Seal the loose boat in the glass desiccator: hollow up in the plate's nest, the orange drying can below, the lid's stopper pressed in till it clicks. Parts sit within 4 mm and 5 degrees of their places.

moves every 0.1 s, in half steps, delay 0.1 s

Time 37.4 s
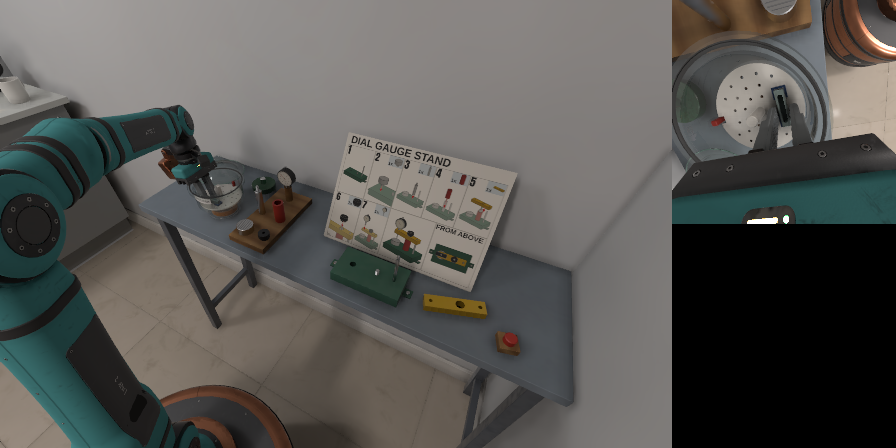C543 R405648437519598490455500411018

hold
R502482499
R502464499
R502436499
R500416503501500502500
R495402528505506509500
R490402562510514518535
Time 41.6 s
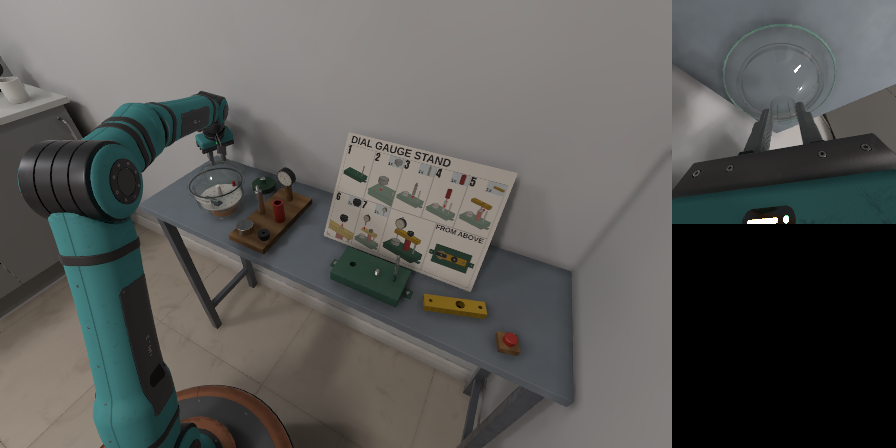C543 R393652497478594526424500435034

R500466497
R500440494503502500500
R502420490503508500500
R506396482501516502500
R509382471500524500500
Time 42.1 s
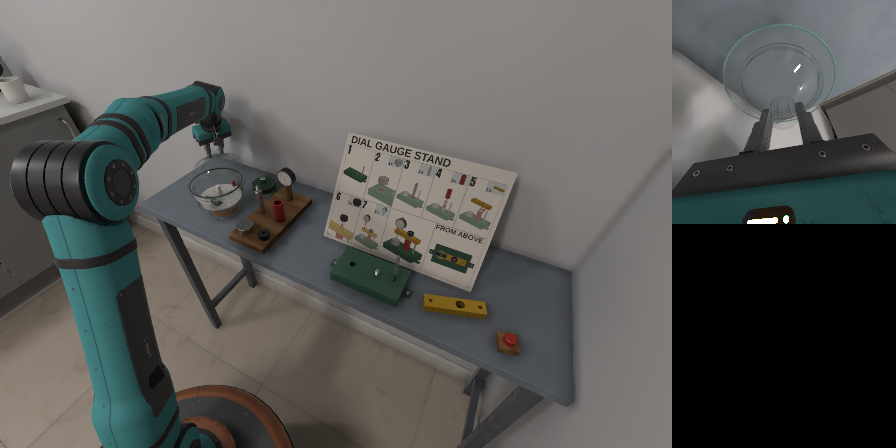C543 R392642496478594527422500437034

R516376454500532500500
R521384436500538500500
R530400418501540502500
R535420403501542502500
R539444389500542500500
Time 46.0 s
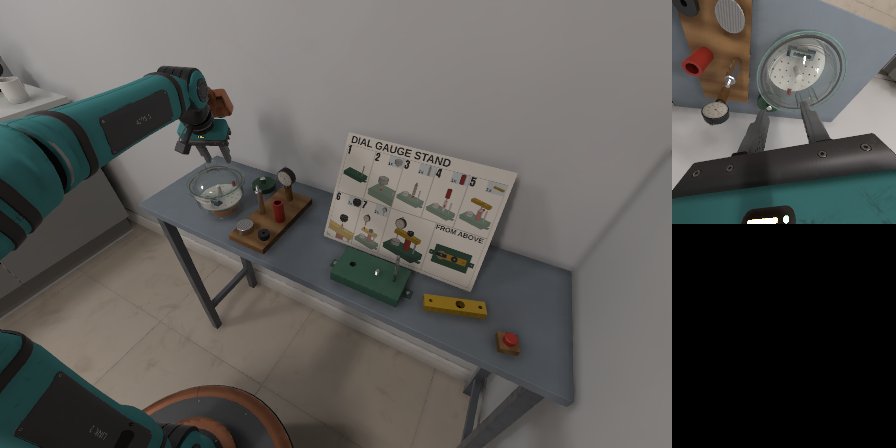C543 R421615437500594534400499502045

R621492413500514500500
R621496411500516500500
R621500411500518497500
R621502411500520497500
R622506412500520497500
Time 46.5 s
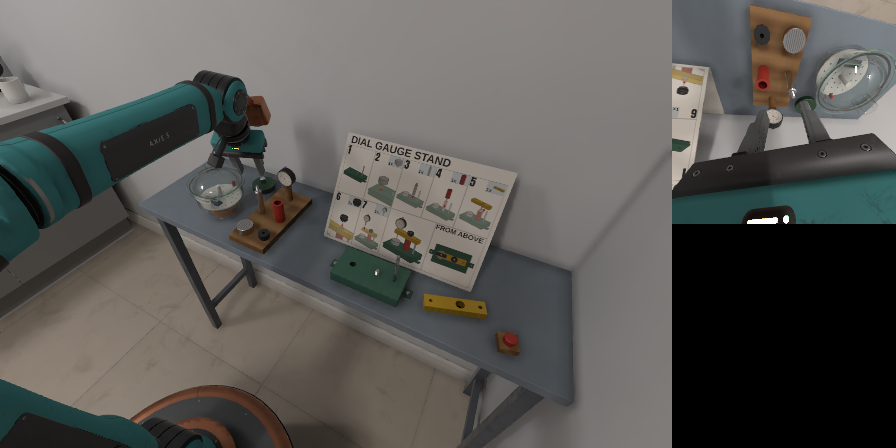C543 R448613418503594534401498512045

R622508412499520498500
R622510412499522498500
R621512411499522498500
R621516411499522498500
R622518412500524497500
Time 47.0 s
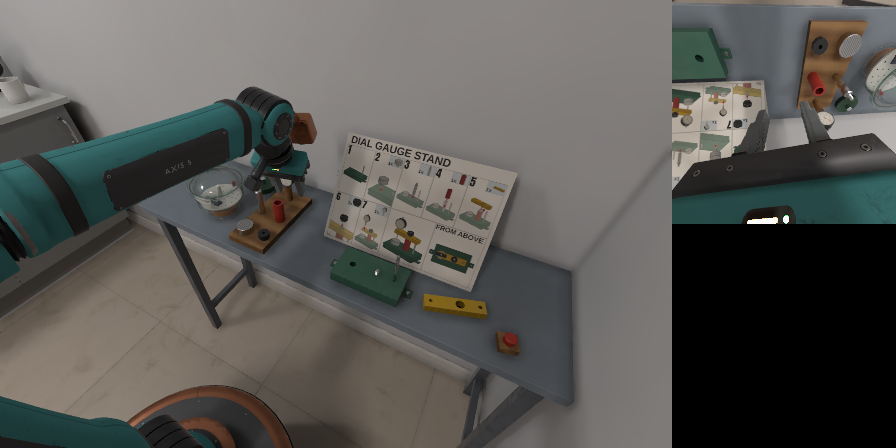C543 R475615399508594534404498527045

R624520414500524497500
R624520414499524498500
R622522412499524498500
R621524413499524498500
R621524413499524498500
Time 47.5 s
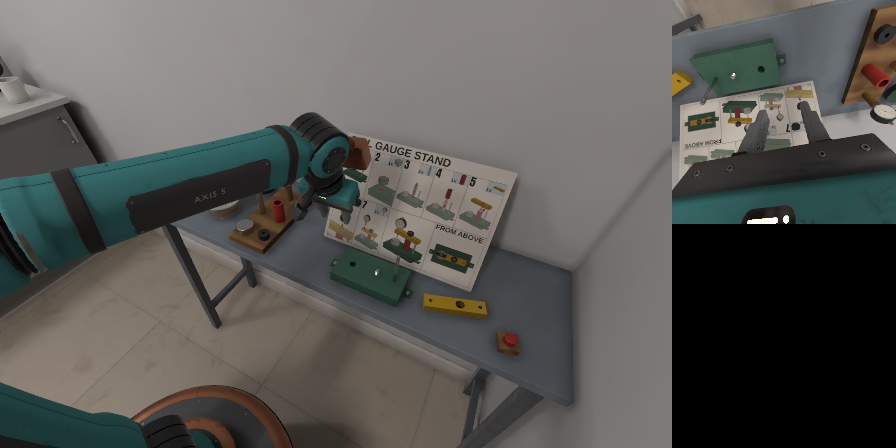C543 R502619381514594532410498544045

R622526415499524498500
R623528416499524498500
R623530416499524498500
R623530416499524498500
R622532418500524497500
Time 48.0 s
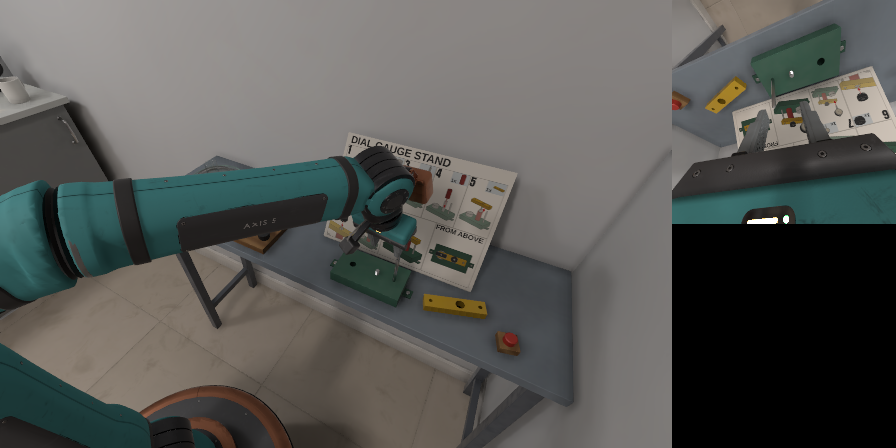C543 R529625362519594529419498559045

R620534419500522497500
R622534421499522498500
R622536421499520498500
R623538422499520498500
R623540422497518497500
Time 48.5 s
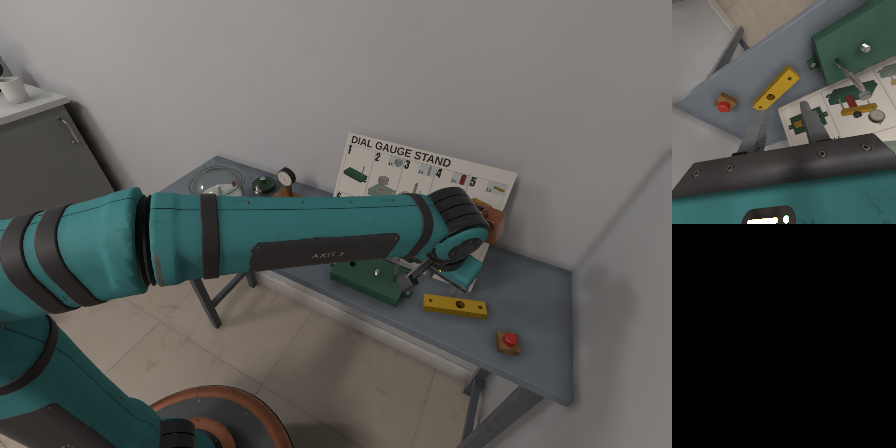C543 R556633345524594526430498572045

R621544426499518498500
R615546431499516498500
R605550441499514498500
R577548460
R547544478499506498500
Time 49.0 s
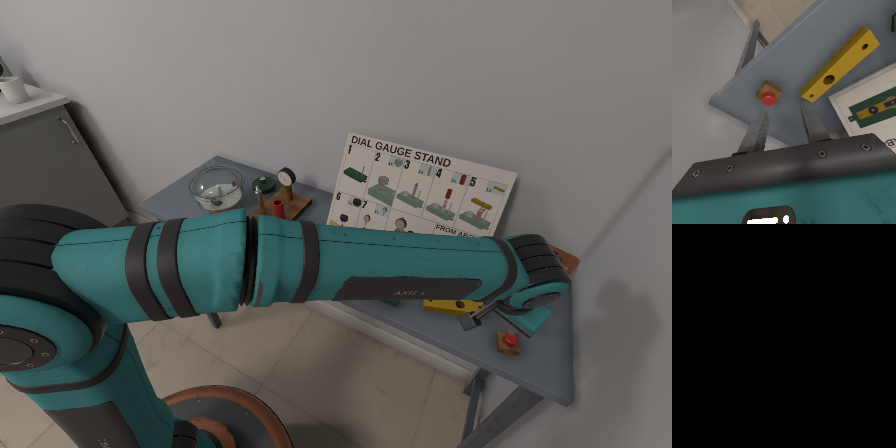C543 R582643329528594522440499580045

R520526493
R506512498
hold
hold
hold
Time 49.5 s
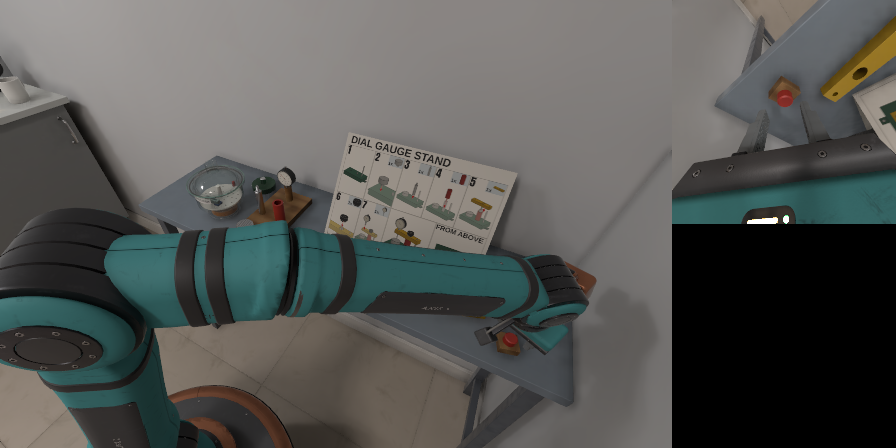C543 R589649327529594521442500582045

hold
hold
R494496500
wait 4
R503512503
R505528506500500497500
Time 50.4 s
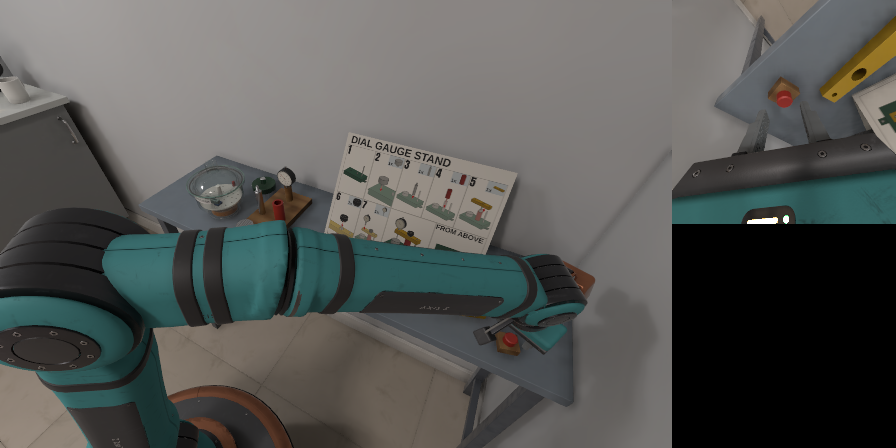C543 R588649327529594521442500581045

R511540509
R509538508
R509532508
R505526506
R503514503
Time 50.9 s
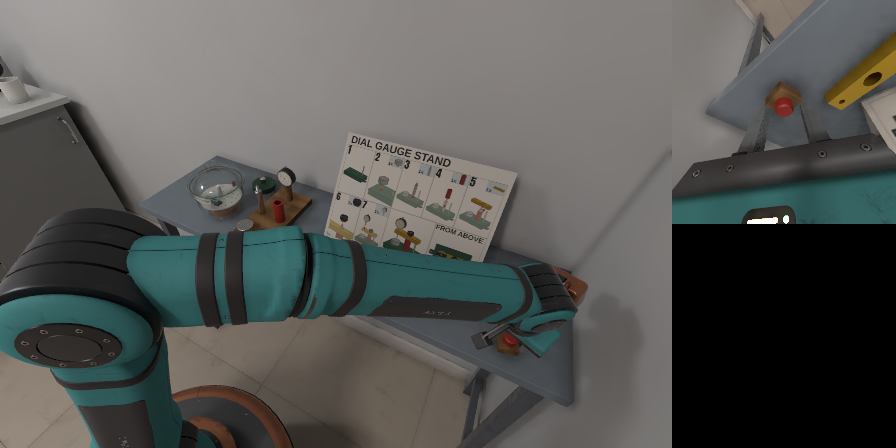C543 R591657329530593521442500581045

hold
hold
hold
R497498500500500500466
hold
hold
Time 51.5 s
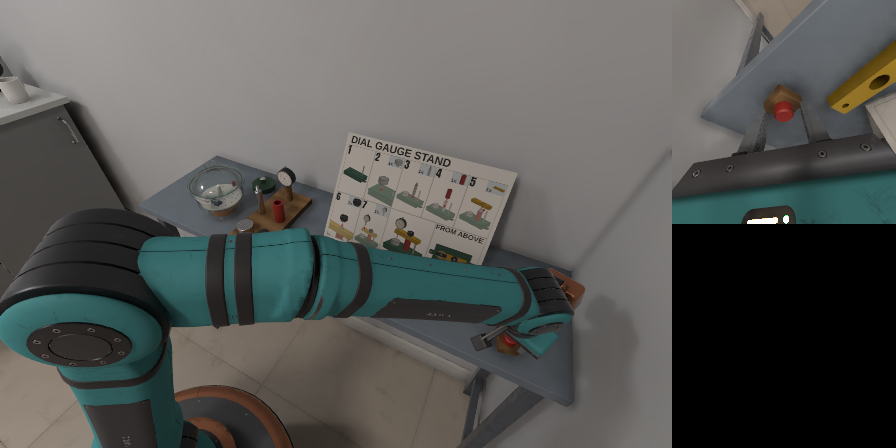C543 R591659329530593521442500582043

R499496498
hold
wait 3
R499482498
R494464500
R478442506
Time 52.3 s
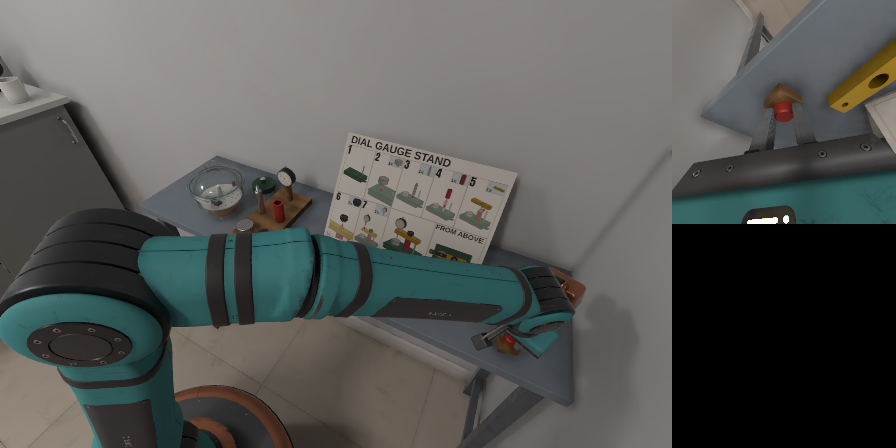C543 R591658329529593521442500582024

R455430512
R426426525
R403428534
R386436543
R380444551
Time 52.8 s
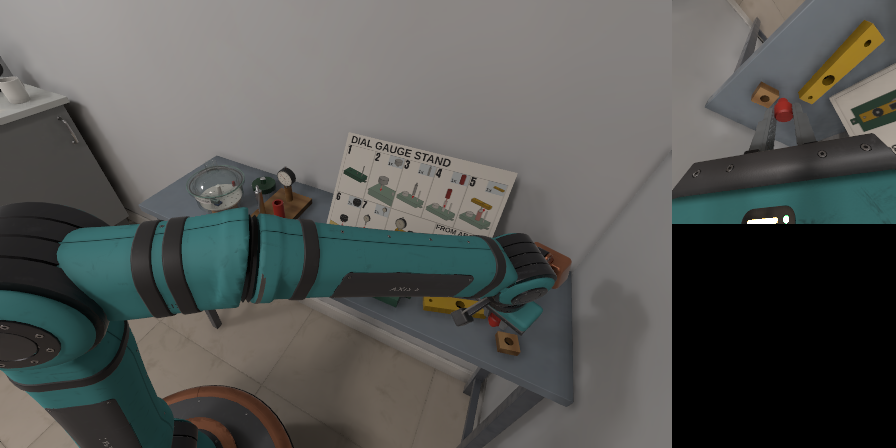C543 R578643334530593521442501582024

R377452554
R377456557501498502500
R377460559
R378464561
R378466564
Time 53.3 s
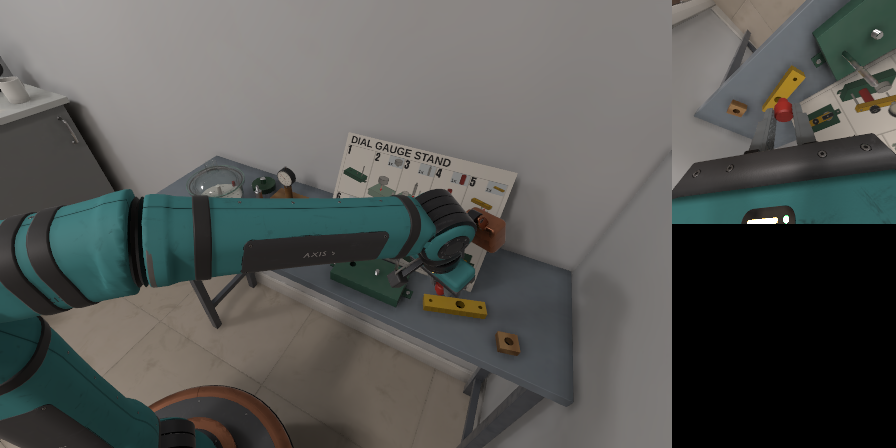C543 R551633347530593521442500581024

R378470564
R379470568501498502500
R380472570501494502500
R380472572501488502500
R379474574500482500500
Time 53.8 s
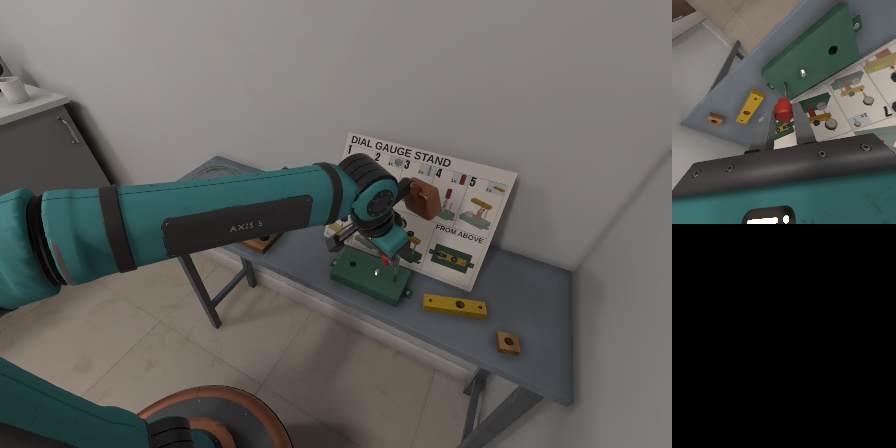C543 R524627362529593521440500580024

R379474574500478500500
R380474575501476502500
R381476577501474502500
R381476580501472502500
R381476580501470502500
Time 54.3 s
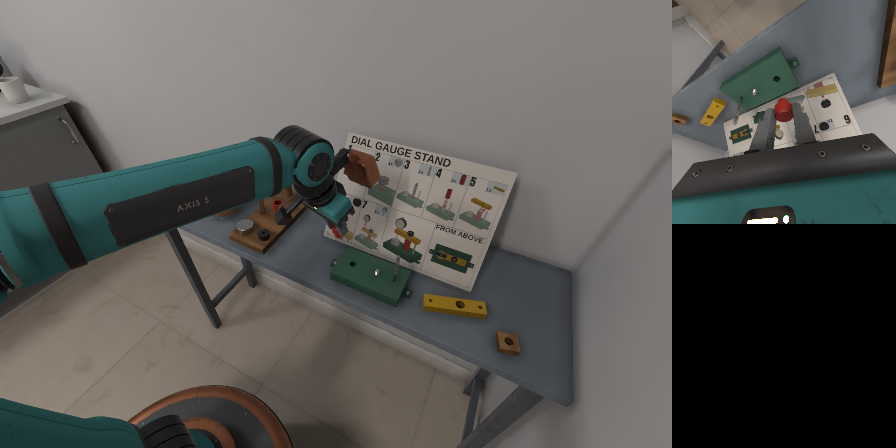C543 R498622378526593525428501569024

R382478581501470502500
R382478581501470502500
R384478583501470502500
R384478583501470502500
R384478583501472502500
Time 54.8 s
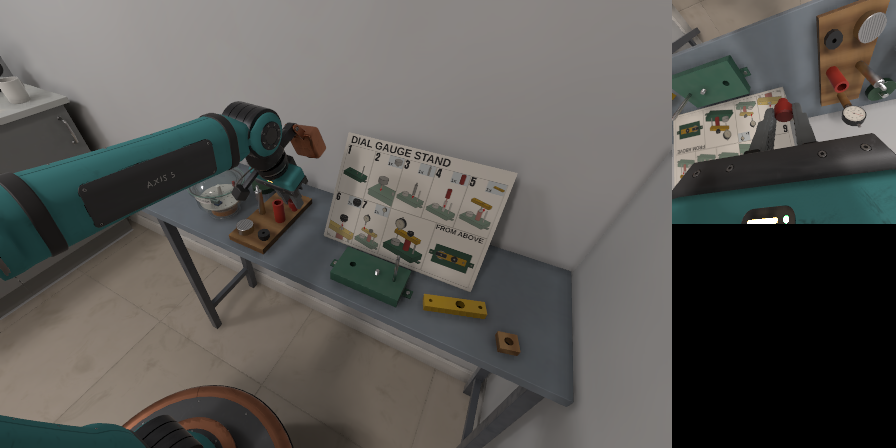C543 R472618396520593530414501551024

R384478583501472502500
R385480584501474502500
R386480586501476502500
R385480587501478502500
R386480586503484503500
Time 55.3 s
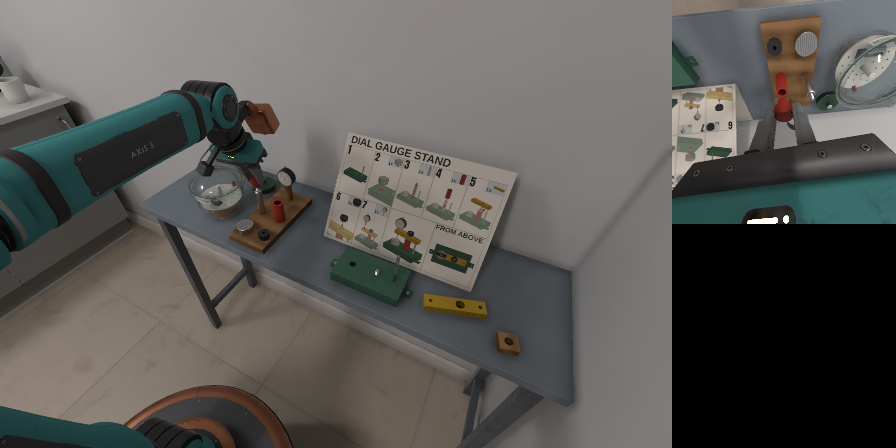C543 R447613414513593533406502533024

R386482586
R388482587501496502500
R388486587
R391490585
R401496578
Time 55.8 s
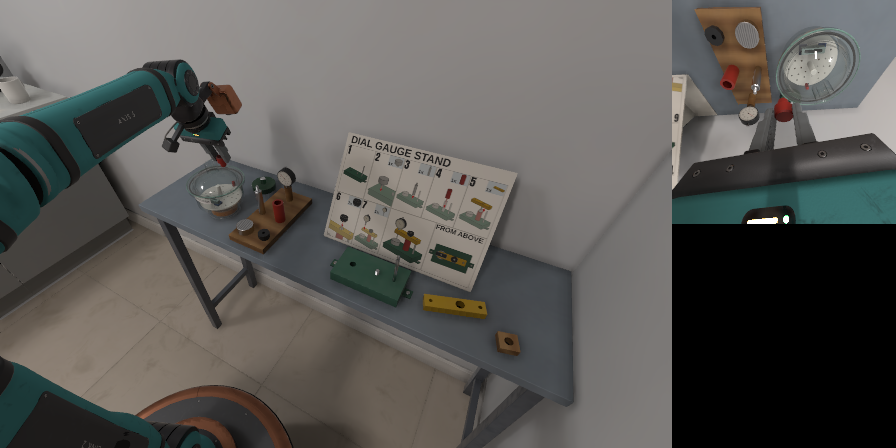C543 R422610433511593534404501528024

R425508560
R453520538
R479518516
hold
hold
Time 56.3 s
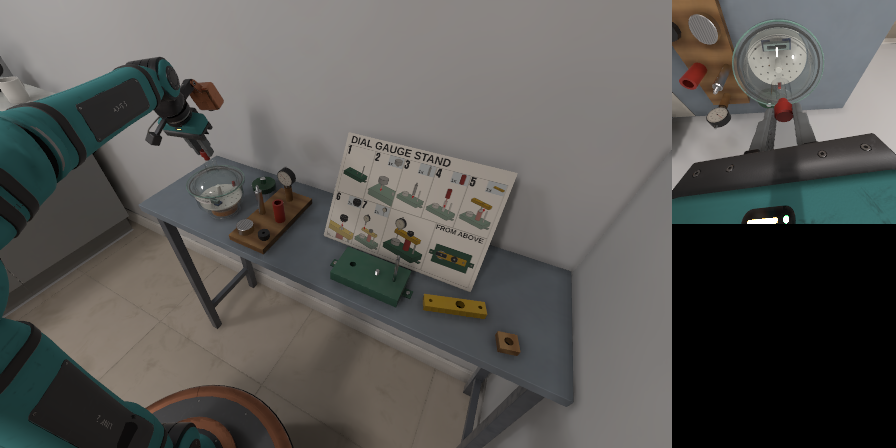C543 R409613443511593535404501528024

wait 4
R502498499
hold
hold
R504506499
R506516500
R504522502
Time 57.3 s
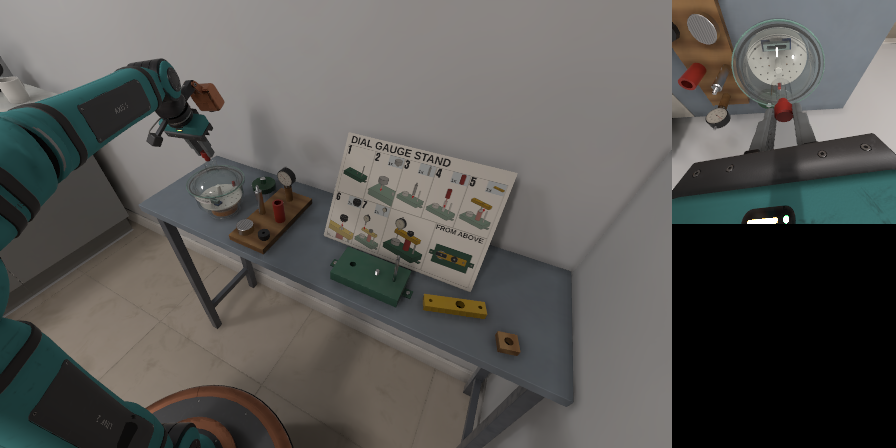C543 R409614444511593535404501528024

R503520500
R502512499
hold
hold
hold
R500504497
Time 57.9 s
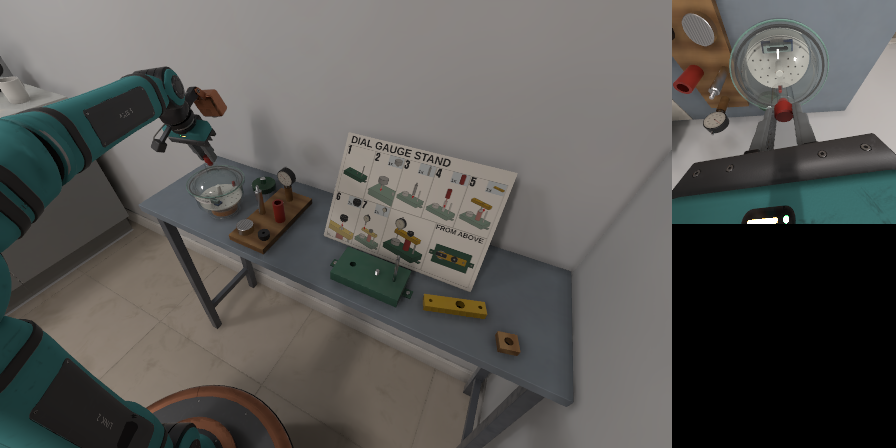C543 R410617444511593535404501528024

R500512497
R500518497
R500518497
R502522499500500500500
R502528499
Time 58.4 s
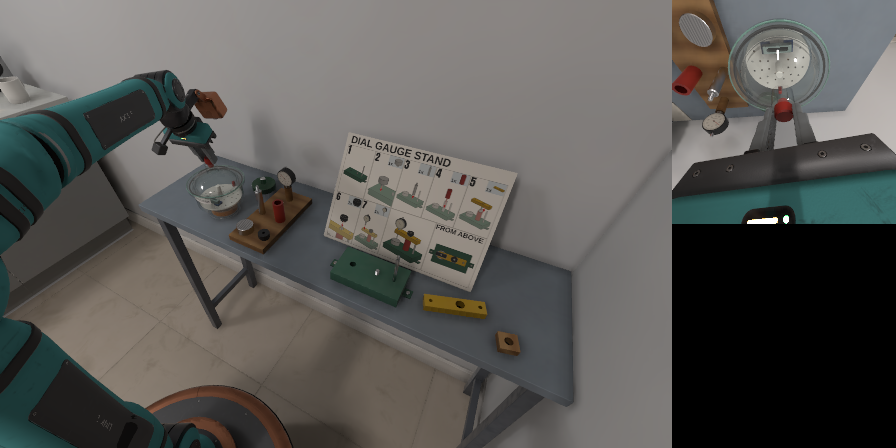C543 R410619444511593536404500528024

R502528499
R500528497
hold
R500526497
hold
R500522497
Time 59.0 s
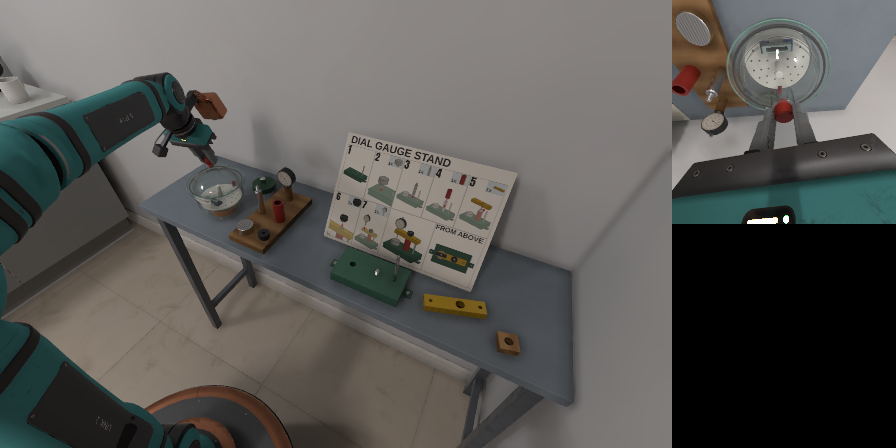C543 R410619444511592537404500528024

R500512497
R500502497
R500500497
R500498497497500500526
hold
hold
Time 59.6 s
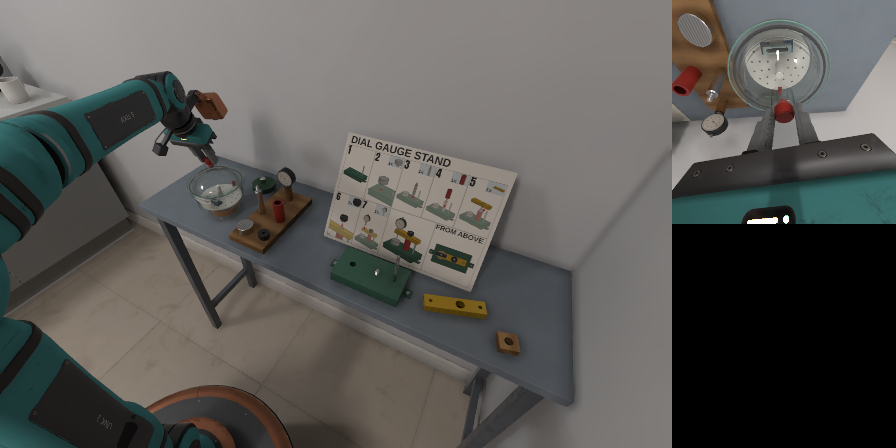C543 R410619444511593536404500528039

hold
R500496497
R500482497
R500462494
R498434489
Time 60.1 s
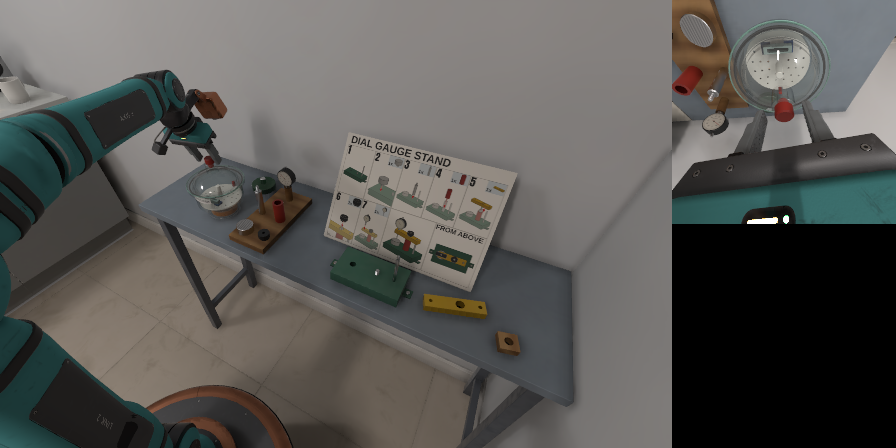C543 R410618444511593535404501528050

R496416483
R493408474
R492412470
R492428473
R494448478
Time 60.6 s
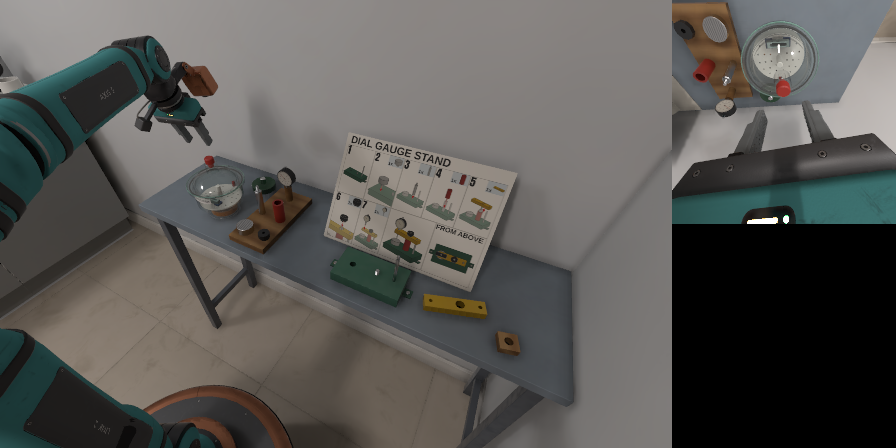C543 R408600440511593535404501528050

R496470490
hold
hold
R500498497
hold
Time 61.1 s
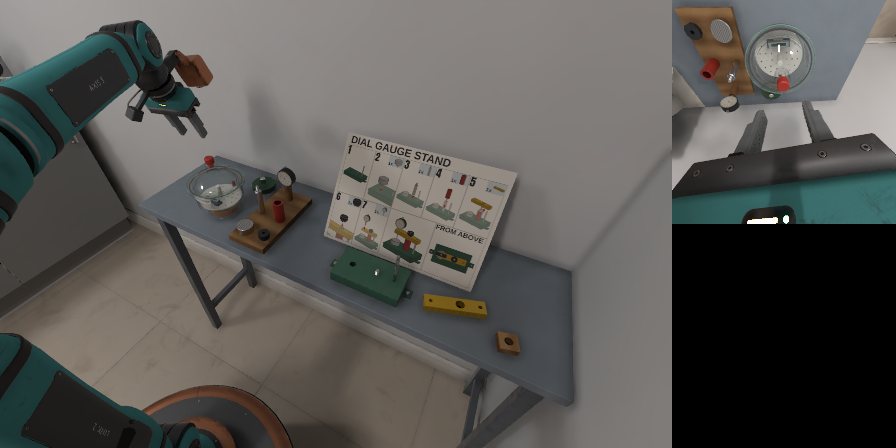C543 R408596438511593535404501528050

hold
hold
hold
hold
hold
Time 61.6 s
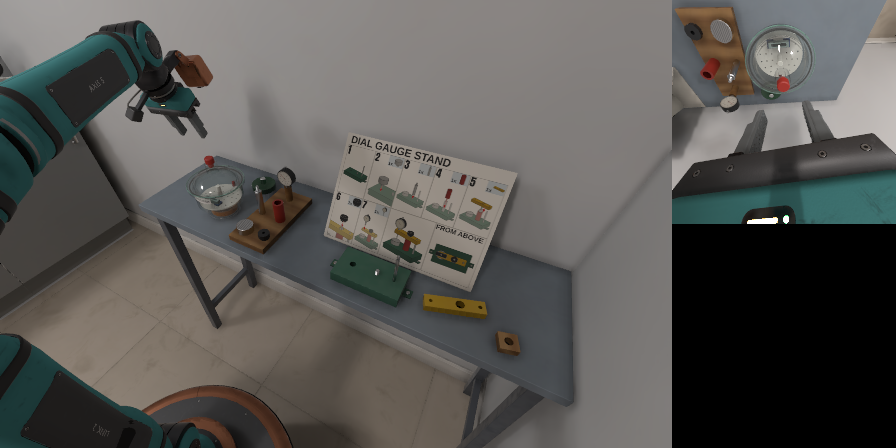C543 R408596438511593535404501528050

done
